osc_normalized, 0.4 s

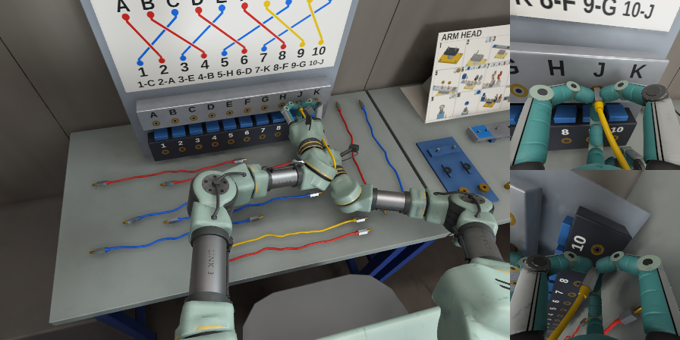R 675 -178 923, 99 11 -7, -8 10 -99, 8, tips 0 -13 131, 10 5 131, -11 7 131. L 700 -129 1044, 99 -11 -2, -8 -81 57, 9, tips 0 15 131, 9 -4 130, -11 -5 131. Base. Camera 74 168 1698, 55 -16 -82, -23 -97 3

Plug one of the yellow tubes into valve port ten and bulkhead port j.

[0.051, -0.006, 0.003, 0.044, -0.009, 0.105, 1.00, 0.000, 0.000, 0.000, 0.000, 0.000, 0.000, 0.000, 0.000, 0.000, 0.000, 0.000, 0.000, 0.000, 0.000, 0.000, 1.00, 0.000, 0.000, 0.000, 0.000, 0.000, 0.000, 0.000, 0.000, 0.000, 0.000, 0.000, 0.000]
